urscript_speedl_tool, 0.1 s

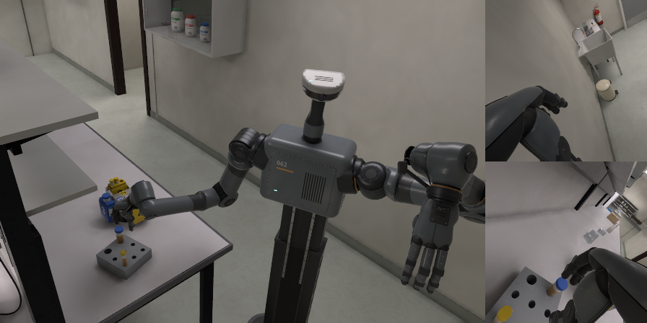R -398 1036 1162, 0 100 1, -82 -1 57, 55, tips 17 11 124, 27 82 125, 6 82 125, -13 40 66. L 390 580 578, 0 100 0, 40 0 92, 96, tips 17 13 122, 29 -106 123, 6 -107 125, -18 -107 121. Base. Camera 1238, 3 53 85, 100 -6 0

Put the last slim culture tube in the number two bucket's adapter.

speedl(in_tool([0.152, -0.103, 0.094, -0.03, -0.02, -0.11]), a=5) # right
rq_move(110) # right
set_thumb([0.000, 0.000, 0.000]) # right
set_index([0.000, 0.000, 0.000]) # right
set_middle([0.000, 0.000, 0.000]) # right
set_ring([0.000, 0.000, 0.000]) # right
speedl(in_tool([0.000, 0.000, 0.000, 0.00, 0.00, 0.00]), a=5) # left
rq_move(0) # left
set_thumb([0.000, 0.000, 0.000]) # left
set_index([0.000, 0.000, 0.000]) # left
set_middle([0.000, 0.000, 0.000]) # left
set_ring([0.000, 0.000, 0.000]) # left
set_base([0.000, 0.000, 0.00])
